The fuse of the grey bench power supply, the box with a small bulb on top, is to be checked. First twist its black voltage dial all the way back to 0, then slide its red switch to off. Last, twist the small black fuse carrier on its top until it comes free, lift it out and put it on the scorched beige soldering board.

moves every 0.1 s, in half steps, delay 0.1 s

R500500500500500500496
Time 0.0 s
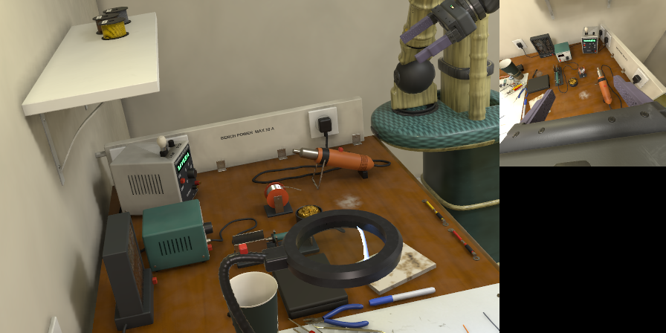C526 R577595565413550503498489599110e612557639

R483504504498500498500
R454508508499500494492
R421514513498500488500
R398520518496500483492
R386524520494500483500
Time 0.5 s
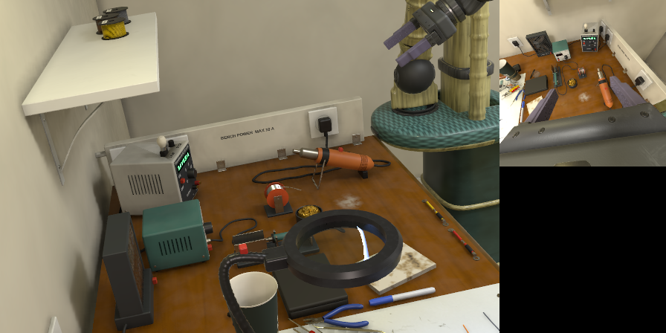C526 R565598566417555503497491600090e608556641

R380524521492498483493
R380526521493498481500
R382526521492500483493
R382528521490502484500
R381532523488502486494
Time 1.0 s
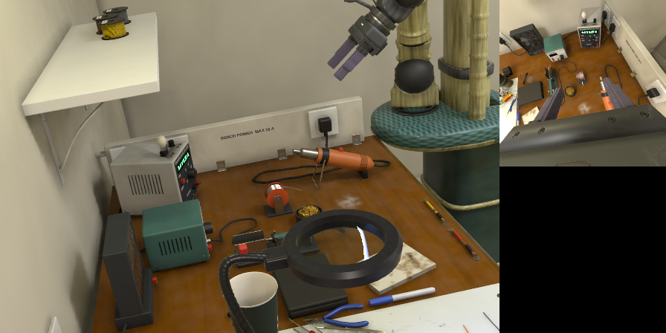C526 R533605572427568499496498600076e599554647

R383536525484504488500
R385540526481506491495
R387542526479508493500
R389546528477508495495
R390548531472510498500
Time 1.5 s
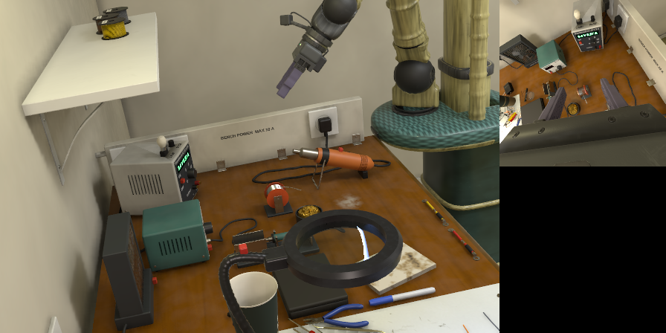C526 R501615579433574491502514599060e588556646

R392552533470514500496
R392556533467514501500e450520485
R394560531465514501496
R398562532465516503500
R400566532463516505496
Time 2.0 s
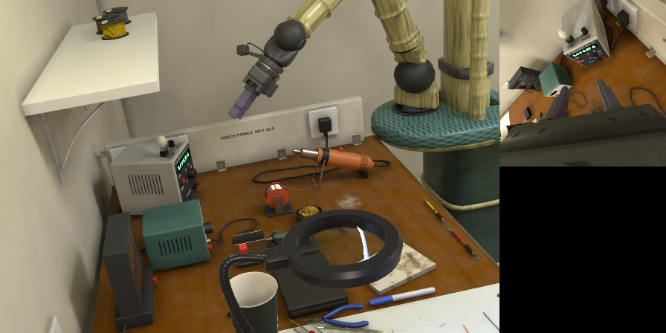C526 R472630588431569478514542590052e574561643

R414572524462514509500
R431578518464512511496
R452580509465510515500
R467580505467508517500e472560427
R480572501473506518500e473558437
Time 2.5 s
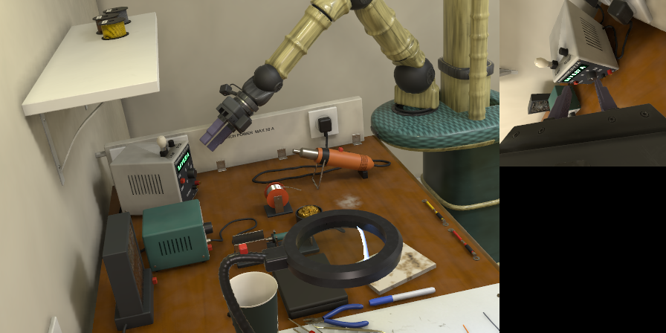C526 R453650594422553466518570569044e560572633

R487560504477506517500e475554450
R494538501484504512500e485538465
R498516498493500505497
R500500500500500502497
hold
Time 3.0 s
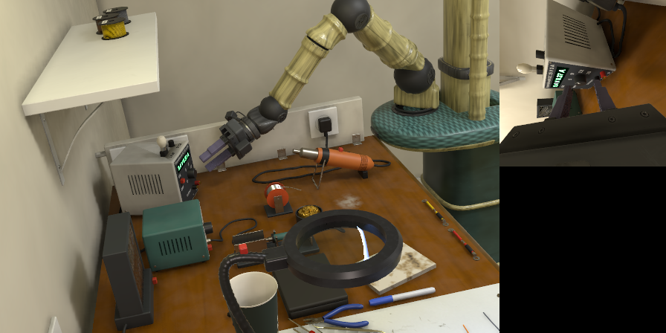C526 R450661594416539462512581557041e555584622

hold
hold
R499502496
R487508480
R474516468
R468518469
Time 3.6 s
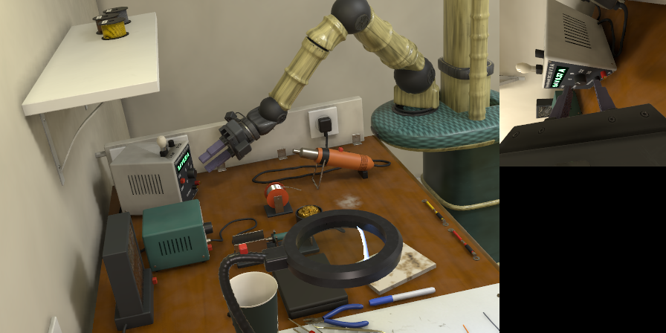C526 R449662592416539462512581558041e554585621

R469514479500502500500
R479508491
R490504497500500500483
hold
R500500500
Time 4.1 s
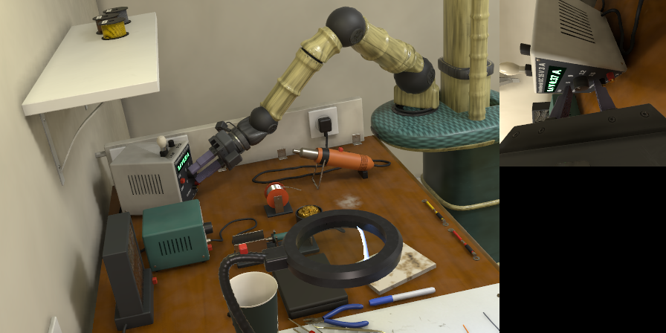C526 R442665587416539463512581558041e550591618

hold
hold
hold
R500502502504500499500
R500504502529500492497
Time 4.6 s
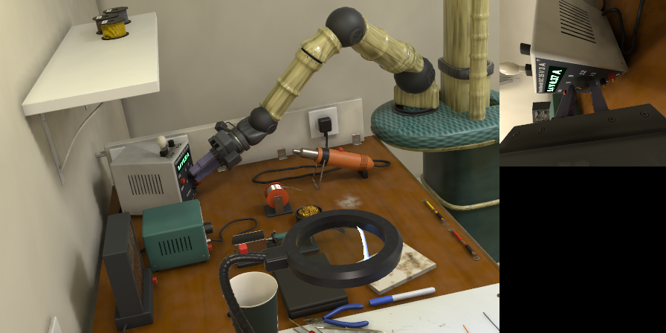C526 R442665587416539462512581558027e550591618

R500504502556500488500
R501506504571500486500
R501504504573500484500
R501504504573500484500
R501504504571500484500
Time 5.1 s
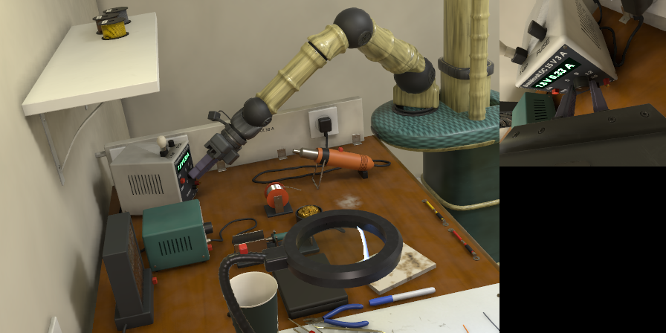C526 R443666588421561488519543588027e554592614

R499502504571500486500
R500502502571498484500e478566471
R500502502571498484500
R498502502569498486500
R498502500550498489500
